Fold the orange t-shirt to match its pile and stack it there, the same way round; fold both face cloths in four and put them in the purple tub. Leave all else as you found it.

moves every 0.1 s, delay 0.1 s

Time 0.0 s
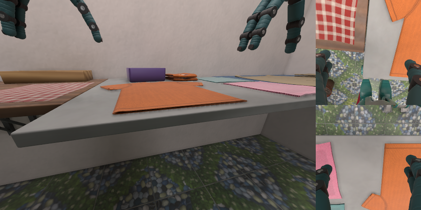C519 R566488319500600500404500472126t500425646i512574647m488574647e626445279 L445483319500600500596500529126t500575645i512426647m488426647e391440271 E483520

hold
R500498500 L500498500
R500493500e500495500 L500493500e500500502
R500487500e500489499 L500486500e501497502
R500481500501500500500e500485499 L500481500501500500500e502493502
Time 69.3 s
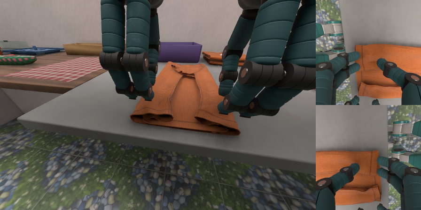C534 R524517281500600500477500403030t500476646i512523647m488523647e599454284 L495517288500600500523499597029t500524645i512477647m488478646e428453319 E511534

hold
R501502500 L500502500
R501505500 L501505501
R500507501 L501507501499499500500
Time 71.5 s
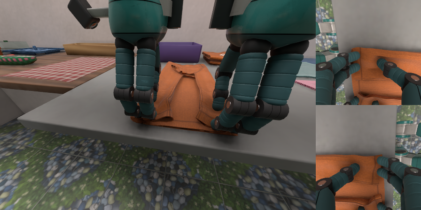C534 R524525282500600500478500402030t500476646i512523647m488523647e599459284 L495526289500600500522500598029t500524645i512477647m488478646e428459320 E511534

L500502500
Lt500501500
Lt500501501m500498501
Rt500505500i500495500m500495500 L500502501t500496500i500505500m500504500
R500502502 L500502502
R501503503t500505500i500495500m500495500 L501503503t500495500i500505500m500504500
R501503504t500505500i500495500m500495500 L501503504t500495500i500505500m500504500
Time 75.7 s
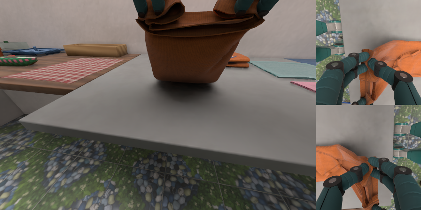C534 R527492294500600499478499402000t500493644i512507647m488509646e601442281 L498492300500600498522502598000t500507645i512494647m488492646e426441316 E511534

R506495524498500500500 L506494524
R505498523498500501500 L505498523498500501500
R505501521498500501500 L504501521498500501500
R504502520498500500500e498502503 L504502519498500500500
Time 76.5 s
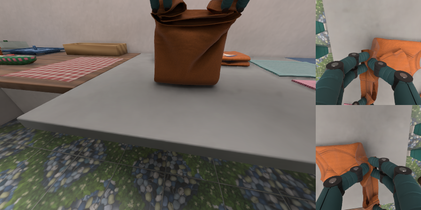C534 R531490312499600492478492403000t500493644i512507647m488509646e599443282 L502490318498600491522509597000t500507645i512494647m488492646e430443318 E511534

R502505510499500500500 L502505510
R501504505 L501503505
R501502501 L500501501
hold
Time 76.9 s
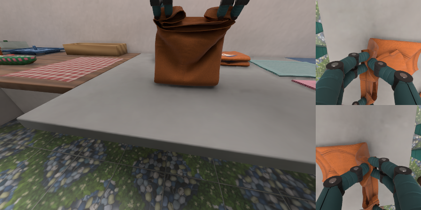C534 R532492315499600490478490403000t500493644i512507647m488509646e598444284 L502491322497600491522510597000t500507645i512494647m488492646e431443318 E511534

hold
L500500500499500500500
hold
L500500501
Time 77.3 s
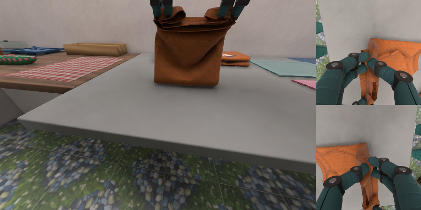C534 R532492315499600491478491403000t500493644i512507647m488509646e598444283 L502492322497599490522510597000t500507645i512494647m488492646e431444318 E511534

R501500504499500501500 L501501504
R502502509498500501500 L502503509498500500500
R502504514497501501500 L503504513497500500500
R503505517497501501500 L503505516497500501500
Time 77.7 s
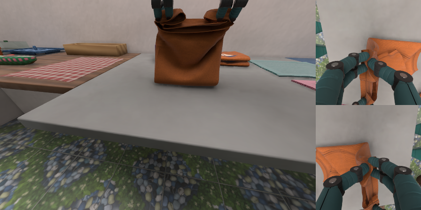C534 R533492318497599489478488403000t500493644i512507647m488509646e597445284 L503492324497599488522512597000t500507645i512494647m488492646e432444319 E511534

R503507518496500501500 L504507518496500501500
R504508519496500501500 L505509519495500501500
R504511520496500501500 L505511520495500501500
R505513521495500501500 L504512520495500501500
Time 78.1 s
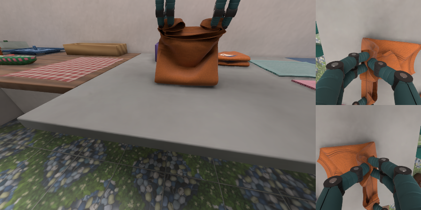C534 R534495326496598482478482404000t500494644i512507647m488509646e594448287 L505496332496598481521519596000t500507645i512494647m488492646e437447319 E511534

R505515521494500501500 L505515520495500501500
R504517520494500501500 L505518519494500501500
R504519518495500501500 L504519518494500501500
R504520517495500501500 L504520517495500501500
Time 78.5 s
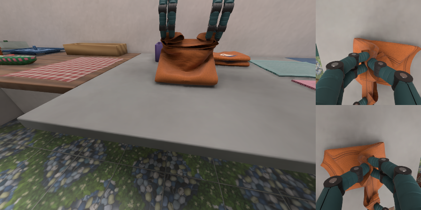C534 R536501333494596474478473406000t500494644i512507647m488509646e587453290 L507501340494596473521527594000t500507645i512494647m488492646e445452320 E511534

R504519514495500501500 L503520514495500501500
R503519512495500501500 L503519512495500501500
R503518511496500501500 L503517510495500501500
R502516509496500501500 L502516508496500502500
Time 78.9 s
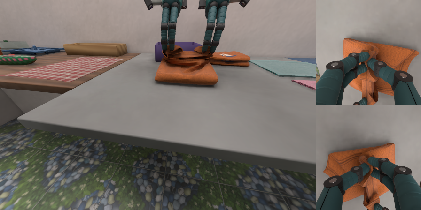C534 R537511340492593465479464409000t500494644i512507647m488509646e578458294 L508511347493593464521537591000t500507645i512494647m488492646e455457320 E511534

R501513507497500501500t500525484 L501514507497500501500
R501511505498500500500 L501512505498500501500t500473483
R501507503 L501507503
hold
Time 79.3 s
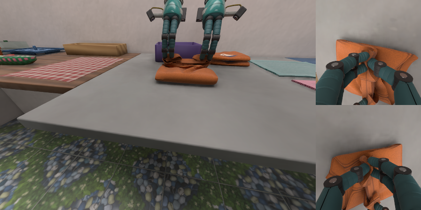C534 R538516343491591460480459411000t500494644i512507647m488509646e570462295 L509517349491591460520541589000t500507645i512494647m488492646e463461318 E511534

R500500500500500500500 L500500500500500500500
hold
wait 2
R500500500501500500500t500524485i500478488m500479489 L500499500502500499500t500474484i500522488m500519490
R500499499504500499500t500511493i500491494m500491495e513495498 L500499499504500499500t500488492i500509494m500507496
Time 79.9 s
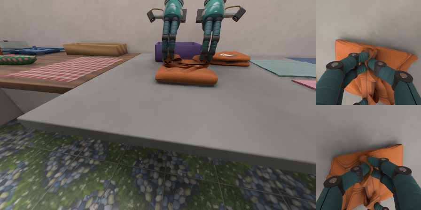C534 R538517343491591460480459411000t500494644i512507647m488509646e569462296 L509517349491591460520541589000t500507645i512494647m488492646e464461318 E511534

R499499498506500498500t500486500i500513499m500512499e518493497 L499499499505500499500t500513499i500486499m500487500
R500498498507500499500t500473501i500527500m500524500 L499498498507500498500t500527501i500478500m500475501
R500498497508500499500t500468502i500528501m500527501 L499498498508500498500t500531502i500472501m500471502
R499498497509500498500t500480501m500518501 L499498498509500498500t500520501m500481501
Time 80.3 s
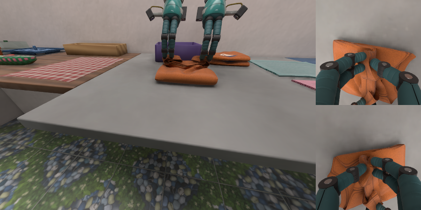C534 R538516342492594468479467408019t500482644i512518646m488519646e576460294 L509516349493594467521533592018t500518644i512484646m488482646e457460319 E511534

R499498497509500498500t500492500i500508500m500507500 L500498497510500498500t500508500m500492500
R499498498510500498500i500502500 L500498497510500498500i500496500
R499498497510500498500 L499498497510500497500
R499499497510500498500 L499498498510500497500
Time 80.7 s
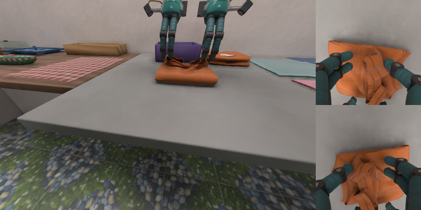C534 R538515342496598482478482404055t500463645i512536647m488535646e585458291 L508516348496598482522519596056t500537646i512465647m488464647e448458320 E511534

R500499497509500498500 L499498498510500498500
R500499497509500498500 L499498498510500498500
R500499498508500498500 L499498498509500498500
R499499498507500498500 L500499498507500498500
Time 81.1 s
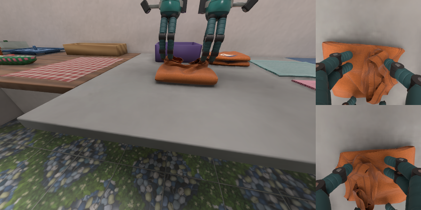C534 R537515341499600497478497403055t500463645i512536647m488535646e591457289 L508515347500600497522503597056t500537646i512465647m488464647e440456321 E511534

R500499498506500499500 L500499499505500499500
R500499499505500499500 L500499499504500499500
L500499499503500499500
hold
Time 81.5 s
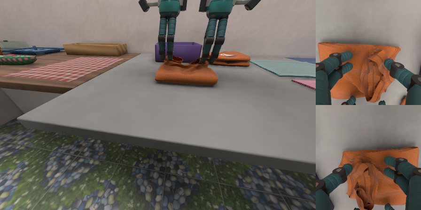C534 R537514340501600507478507403055t500463645i512536647m488535646e594456287 L508514347502600506522493597056t500537646i512465647m488464647e437455320 E511534

R500500500
hold
hold
hold
R498501501503500499500t500505500i500495500m500495500e501496499 L500502501503500500500t500495500i500505500m500505500
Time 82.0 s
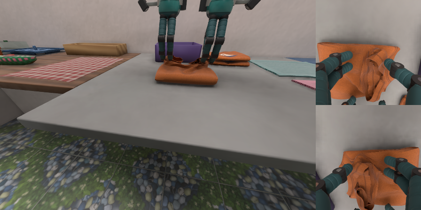C534 R537514340502600507478507403055t500463645i512536647m488535646e594456287 L508514347502600507522492597056t500537646i512465647m488464647e436454320 E511534

R497502501506500499500 L500503501506500499500
R497502502508500499500t500505500i500495500m500495500 L500503502507500499500t500495500i500505500m500505500
R498503503508500498500t500501500i500499500m500499500 L501502503507500499500t500499500i500501500m500501500
R499502503507500498500t500507499i500494499m500494499 L501502504507500498500t500492498i500506499m500506499
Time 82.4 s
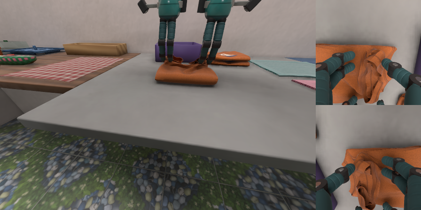C534 R536515341503599517478517404046t500468645i512531647m488531647e595455287 L508515348503599516522484596046t500532646i512469647m488469647e435454320 E511534

R499501504507500499500t500503500i500497500m500497500 L500502504508500498500t500497500i500503500m500503500
R500500505507499499500t500507499i500494499m500494499 L500501505507500499500t500493499i500506499m500506499
R501500506506500498500t500499500i500500501m500500501 L502500506506500499500t500501501i500500501m500501500
R502500508506500498500i500501500 L503499508506500498500i500499500
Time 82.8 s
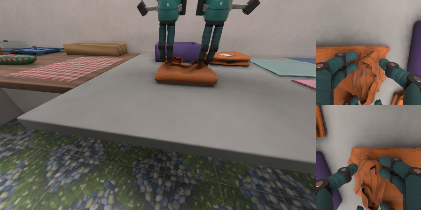C534 R536515344506596527479528406036t500473645i512526646m488526646e596455286 L508516350506596526522473594036t500526645i512474646m488473646e433454320 E511534

R502500510506500499500 L502499510507500498500e500497500
R503500511506500499500t500499501i500501500m500501500 L502500510507500499500m500499500e501498500
R503500511506500499500 L502500510506500499500e501499500
R502500511505500499500 L502500511504500499500
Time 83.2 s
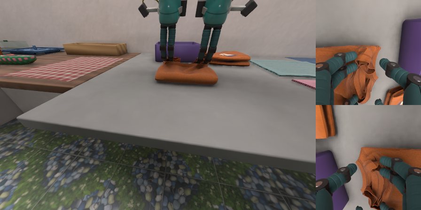C534 R537515348508593536479537409040t500471645i512528646m488528647e596455286 L510515354508593536521463591039t500529646i512472646m488473646e433454320 E511534

R503501511503500499500 L502501512503500499500
R503500512503500499500 L503501512502500499500
R503501513 L503502513502500500500
R502501512502500500500 L503501512502500500500
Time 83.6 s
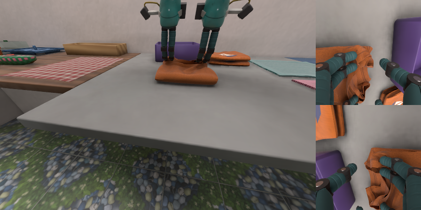C534 R539515353509591540480541411040t500471646i512528647m488528647e595455287 L511516360509591540520459589039t500529646i512472646m488472646e434454320 E511534

R502501511502500500500 L503501512502500499500
R503501512 L502501512
R503502512 L502501511
R502501510 L503501510
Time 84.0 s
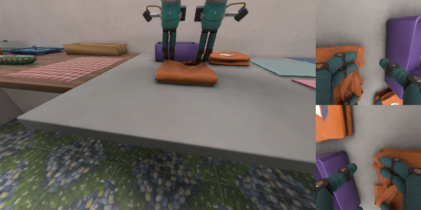C534 R540516359509590542480543412040t500471646i512528647m488528647e594456288 L512516365509590542520457588039t500529646i512472646m488472646e436455320 E511534

R502500508 L502501508
R501497504 L501498504
R500493501499500500500 L500493501499500500500
R499487499498500500500 L500486499498500501500
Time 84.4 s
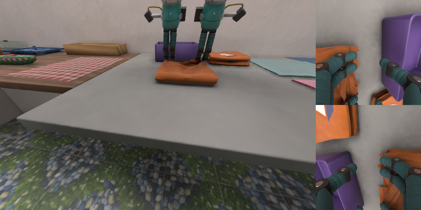C534 R540515362509590542480543412040t500471646i512528647m488528647e592457288 L513516368509591541520458588039t500529646i512472646m488472646e437456320 E511534

R499482498498500501500e498486500 L500481498498500501500
R499477497498500501500e499484499 L499477496498500500500
R500476496498500500500 L498477495498500500500
R499485497 L499485497
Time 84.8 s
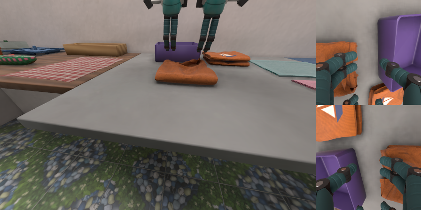C534 R540507360508592539480540410040t500471646i512528647m488528647e592452288 L512507367509592539520460589039t500529646i512472646m488472646e437452320 E511534

R500495499
hold
L500500500
R500500499t500496500i500504500m500504500
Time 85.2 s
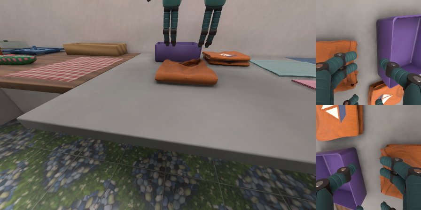C534 R540505360509592538480539410040t500471646i512528647m488528647e592450288 L512505366509592538521461590039t500529646i512472646m488472646e437450320 E511534

R499498496499500500500t500495500i500505500m500505500 L498497497498500501500
R497496493498500501500 L496494494497500501500
R496493491498500501500 L494492492497500501500
R495492488498500500500 L491491490496500501500
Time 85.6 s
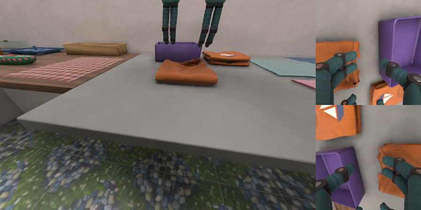C534 R539503358508593537480537410049t500467646i512532647m488532647e592449288 L511503364508593535521464591039t500529646i512472646m488472646e437449320 E511534

R494492486497500500500 L490489489495500501500
R493492484496500501500 L488489488495500501500
R491493482496500501500 L487489487494500501500
R491494482497500501500 L485489486494500502500
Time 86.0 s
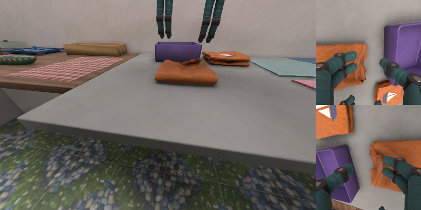C534 R536500351507594532479533408049t500466646i512533647m488533647e593447287 L506498359506596529521471593039t500529646i512472646m488472646e433447319 E511534

R490496481496500501500 L485491486493500502500
R490498480496500501500 L484492486493499501500
R488500479496500501500 L482494487493500501500
R488501479497500501500 L481495487493500502500
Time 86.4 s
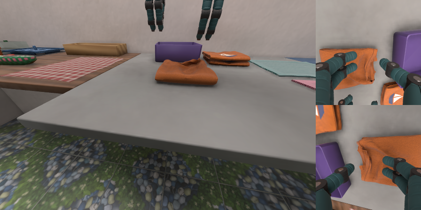C534 R532498342506596528479528406049t500466646i512533647m488533647e593446287 L499494353504598519521480596039t500529646i512472646m488472646e428444318 E511534

R488501479497500500500e498495500 L481496488493500502500
R488501480497500500500 L481496489493500502500e486495496
R488501482497500501500 L481497490494500502500
R489501483497500501500 L483497491495500501500
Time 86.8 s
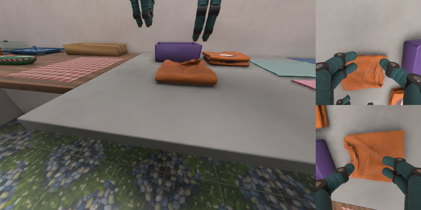C534 R526499333505597524479524405049t500466646i512533647m488533647e592445287 L491493347502600509522491597039t500529646i512472646m488472646e422444316 E511534

R490502485497500501500 L484499492495500501500
R491501487 L485499494495500501500
R492501489498500500500 L487500495496500501500
R494501491 L490500496497500501500
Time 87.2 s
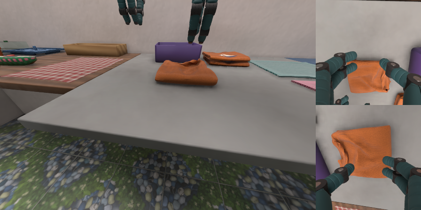C534 R522500327504598520479521405049t500466646i512533647m488533647e591445287 L484492344500600502522498598039t500529646i512472646m488472646e416443314 E511534

R497501495 L495500497
L499500499499500500500
L500500500
hold
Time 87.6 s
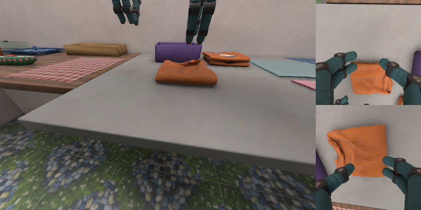C534 R521500325504598519479520404049t500466646i512533647m488533647e590445288 L482492343500600500522500598039t500529646i512472646m488472646e415443314 E511534

R499501500
R498504499499500500500
R497507497
R497511496498500501500
R496514496498499501500
